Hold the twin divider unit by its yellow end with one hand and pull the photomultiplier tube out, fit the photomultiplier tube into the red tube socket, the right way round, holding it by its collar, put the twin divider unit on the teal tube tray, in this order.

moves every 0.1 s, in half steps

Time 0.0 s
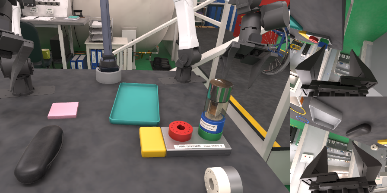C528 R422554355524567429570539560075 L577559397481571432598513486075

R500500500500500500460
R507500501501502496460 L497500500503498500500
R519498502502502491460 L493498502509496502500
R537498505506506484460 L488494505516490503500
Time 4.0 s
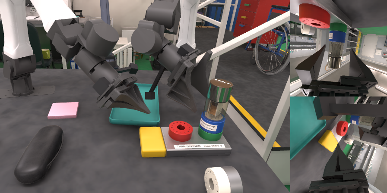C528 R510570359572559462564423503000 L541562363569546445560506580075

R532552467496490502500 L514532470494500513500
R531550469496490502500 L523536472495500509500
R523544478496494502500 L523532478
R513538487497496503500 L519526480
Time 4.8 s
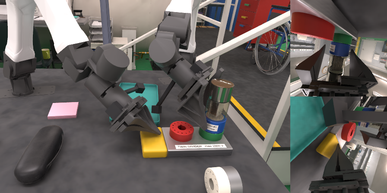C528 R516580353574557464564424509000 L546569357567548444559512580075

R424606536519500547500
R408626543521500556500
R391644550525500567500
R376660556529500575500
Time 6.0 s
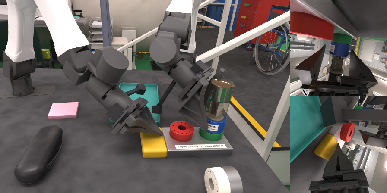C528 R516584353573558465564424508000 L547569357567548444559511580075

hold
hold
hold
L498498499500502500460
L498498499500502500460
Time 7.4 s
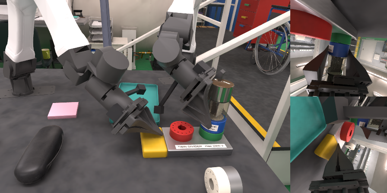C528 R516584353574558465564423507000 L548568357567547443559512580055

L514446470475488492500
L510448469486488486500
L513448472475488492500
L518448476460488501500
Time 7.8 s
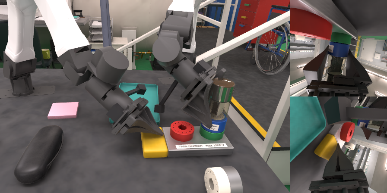C528 R516584353574557465563423508000 L548567356568548444559510580055

L516450474468488495500
L511450470483486486500
L514448473476486491500
L518448476462486499500
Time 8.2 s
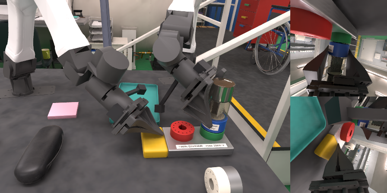C528 R516584353574557464563423508000 L548567356568548444559509580055

L518450476467486496500
L512450473482486488500
L514448473475486492500
L518450476460488501500
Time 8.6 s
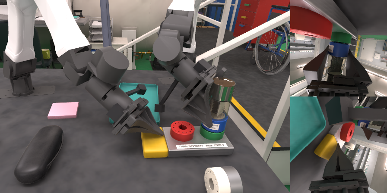C528 R516584353574557464563423508000 L548567356568548444559509580055

L516450474468488495500
L510450472483486486500
L514448473476486491500
L516450477460488501500
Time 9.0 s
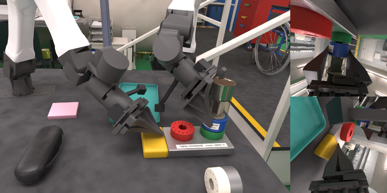C528 R516584353574557464563423508000 L548567356568548444559509580055

L515450476467488496500
L512450473483486486500
L513450475475486492500
L516450477462488502500
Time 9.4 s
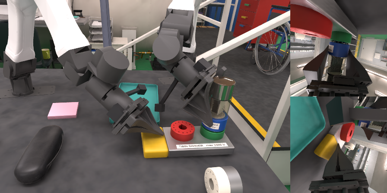C528 R516584353574557464563423508000 L548566356568548444559509580055

L516452477468488497500
L510452472483486486500
L512450473476486491500
L516450477462488502500
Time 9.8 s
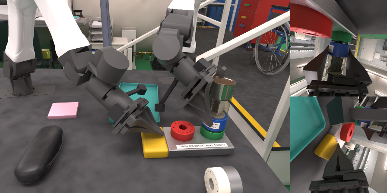C528 R517584353574557464563423508000 L548566356568548444559509580055

L516452477462488502500
L513454475474488494500
hold
L514452473
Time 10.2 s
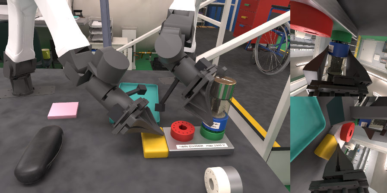C528 R517584353574557464563423508000 L548566357567547443559513580055

hold
hold
L513452475480486486500
L513452472484486484500
L516452474471488494500
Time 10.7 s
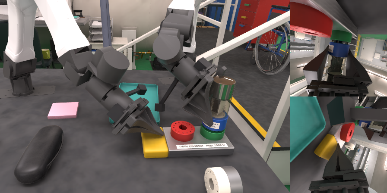C528 R517584353574557464563423508000 L548566356568548445559508580055

L518450478458488504500
L515452476467488496500
L510454472485488487500
L514454473478488492500
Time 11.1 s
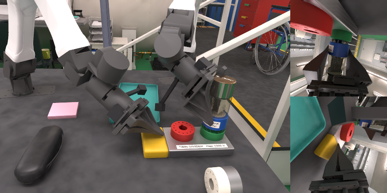C528 R516584353574557464563423508000 L548565356568547443559510580055

L515454476463488504500
L511468483476490498500
L508480491499490489500
L508484494495494493500
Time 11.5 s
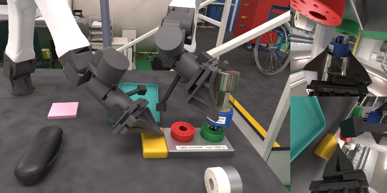C528 R516584353574557464563423508000 L549561354571541442556517581055

L507488498482498506500
L506492499485498506500
L501492496497498497500
L499492494502498494500
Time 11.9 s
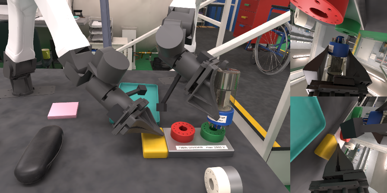C528 R516584353574557464563423508000 L549561354570540441556521580055

hold
hold
hold
R360648563529498581500 L503488500501502498500
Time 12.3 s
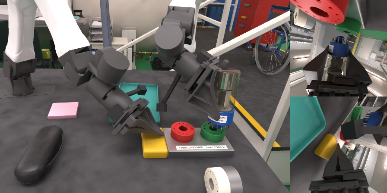C528 R516584353574557463563423508000 L549560353571540441556519581055

R372636558526498576500 L501480498507506498500
R392612549523498563500 L497472500513516500500
R416594539519498552500 L496468499514522501500
R439568530514498540500 L493474499511530499500
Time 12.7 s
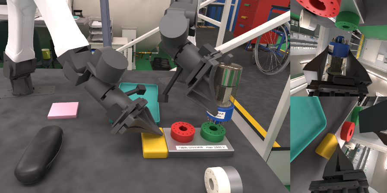C528 R516581352575555463562422508000 L548557354563546438565513575055

R462544518510500526500 L488482498505534497500
R477526512506500518500 L486488499500540497500
R488506505504500511500 L484490497494540498500
R486490504504500508500 L485490496493540496500
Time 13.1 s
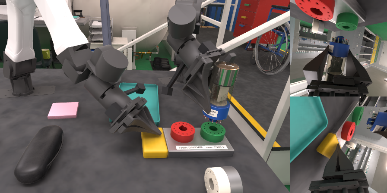C528 R517579352575555463562422508000 L546556354547546425582510557055

R480476509 L485490496493540496500
R462462518499500504500 L485488496491542498500
R440456531497500503540 L485488496491542498500
R422450542496498502540 L484488494491542498500
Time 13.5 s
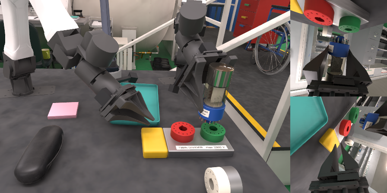C528 R509572357574556463563423508024 L543556355526544414594509533055

R411448546495498503540 L484488494491542498500
R405444549492498504539 L484486494490542497500
R403444552492496504500 L484486494490542497500
R403446552492496504500 L484486494490542497500
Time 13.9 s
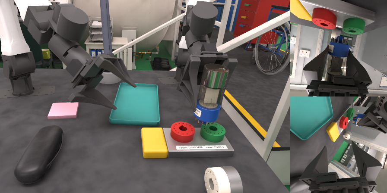C528 R492561365574555461563424513075 L540556355502543410600508506055

R410452550492496504500 L484486492488542498500
R427462541 L484484492488542498500
R447474529496498505500 L484484492488542498500
R470488517 L485486493490542497500
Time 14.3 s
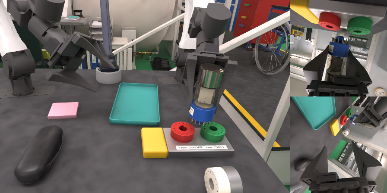C528 R480553372574554460564425517075 L537556355478540411598507479055

R484496510 L485486493490542497500
L484482492490542497500
L484486494490542497500
L483488496493544496500
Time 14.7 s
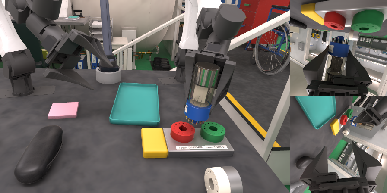C528 R479553372574554460564425517075 L535555355456538418589504454055

L484490497493544496500
L483490496493544496500
L481492498491544498500
L483494499493544496500
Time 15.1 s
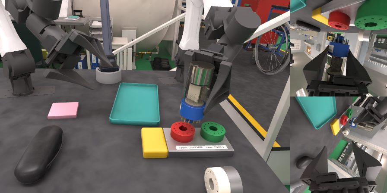C528 R479553372574554460564425517075 L532555355437537432573501432055

L483494499493544496500
L484494500493544496500
L484496500493544499500
L487498500493544499500
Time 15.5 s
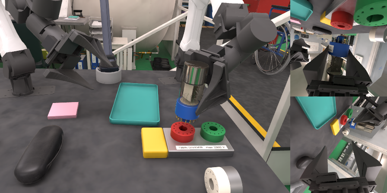C528 R479553372574554460564425517075 L529556355422538451553498415055

L490498500493544499500
L493498499493544499500
L494500498494542501500
L494498498496532502500
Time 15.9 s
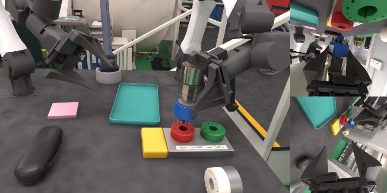C528 R479553372574554460564425517075 L529557355413539472528495404055

L496496499496524502500
L496494499
hold
L496492499498502506500
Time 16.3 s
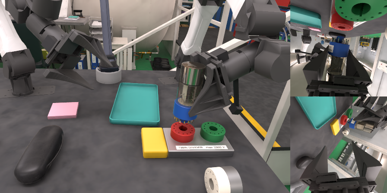C528 R479553372574554460564425517075 L529557356411540478521494402055

hold
hold
L496498499501500506500
L496504499502500504500
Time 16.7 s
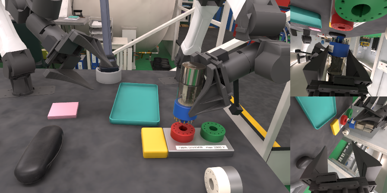C528 R479553372574554460564425517075 L529558356411540478521494402055

L496510499503500503500
L496514499504500501500
L497514500
L497508500
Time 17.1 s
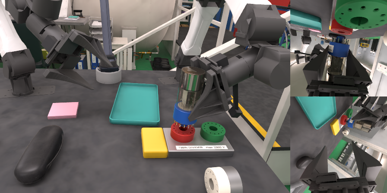C528 R479553372574554460564425517075 L529561356411541479521496402055

hold
hold
hold
L497502497
L497504497502498501500
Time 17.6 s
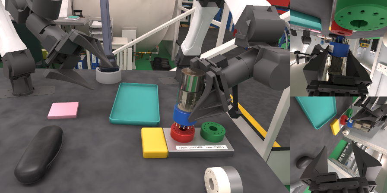C528 R479553372574554460564425517075 L528561356411541479521496402055

L498508499
L497514500
L496514499502500501500
L496516499
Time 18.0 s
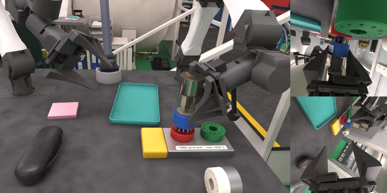C528 R479553372574554460564425517075 L528564356412542479522498402055

L496514499
L497510500500500500500
L498504499
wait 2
L511528506506498489500
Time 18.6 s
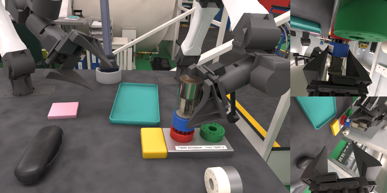C528 R479553372574554460564425517075 L528565356412542479522497402055

L524552512512498479500
L534572518517496467500
L545586524523496459500
L552594528528496453500
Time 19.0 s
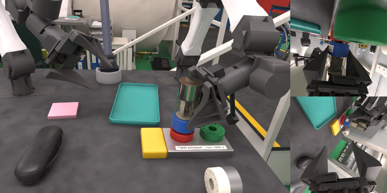C528 R479553372574554460564425517075 L529568356412543479522498403055

L561602530534496450500
L564606535530496445500
L568600538523496441500
L568600540518496440500
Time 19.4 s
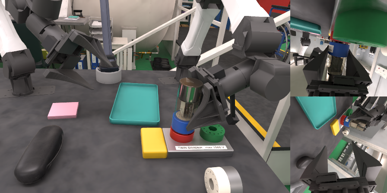C528 R479553372574554460564425517075 L529570356412544480522501403055

L567598542518494440500
L568598538526494441500
L569596533531496443500
L570594532
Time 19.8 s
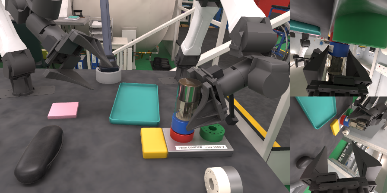C528 R479553372574554460564425517075 L529570357413544479523499403055

L567590532527496445500
L555574525520498454500
L538554516514498465500
L525536510509500476500
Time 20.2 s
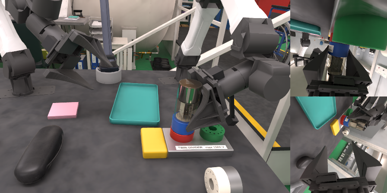C528 R479553372574554460564425517075 L529569356412543479523498403055

L515520507506500487500
L507506504502500494500
L500496500499500502500
L500496500
hold
L500498500500500500500
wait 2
L497492500499500502500
L496484499497500503500
L493470499498500506500
L489454501496500507500
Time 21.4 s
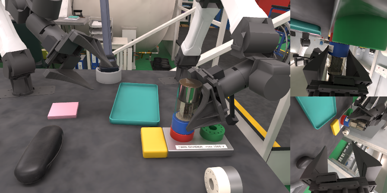C528 R479553372574554460564425517075 L528567356412542479522498403055

L485440506494500511500
L480436512494496511500
L471440520494488511500
L464450528495480509500
